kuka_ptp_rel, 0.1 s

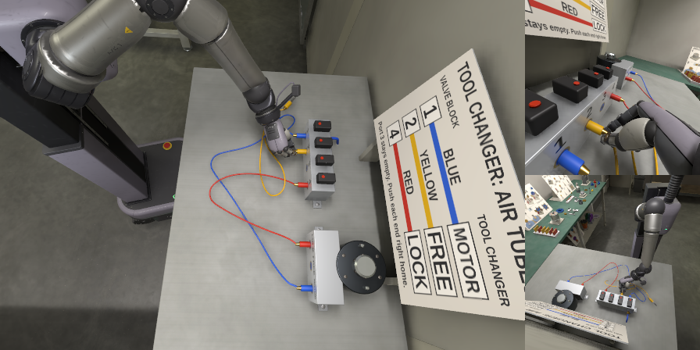R joints 130 3 -3 104 88 42 15, 541 -315 47, 56 -15 -81, -27 -96 0, 0, tips 11 35 105, 14 47 106, 5 38 53, -9 36 47. Torso joints 755. Base. Camera 341 -598 705, 14 33 -93, 97 -25 5

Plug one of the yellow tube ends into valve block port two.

PTP_REL {A1 0.05, A2 0.06, A3 -0.02, A4 -0.07, A5 0.06, A6 0.00, A7 -0.18}
SET_thumb({thumb_x -1.0, thumb_y -12.6, thumb_z 4.0})
SET_index({index_x -2.5, index_y 13.0, index_z 5.5})
SET_middle({middle_x 0.0, middle_y -0.5, middle_z 3.0})
SET_ring({ring_x 0.0, ring_y -0.4, ring_z 2.6})
